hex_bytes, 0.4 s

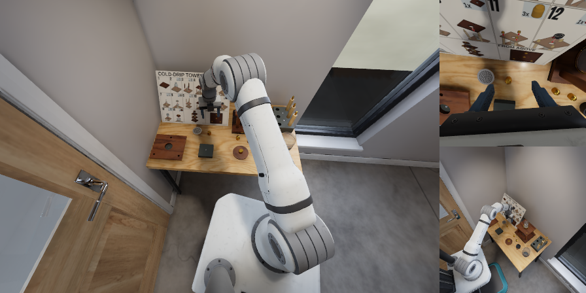R -50 715 637, 0 100 0, 99 0 13, 74. Camera 844, 0 86 52, 100 0 0

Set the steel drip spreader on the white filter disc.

7A7496B218107F9773545
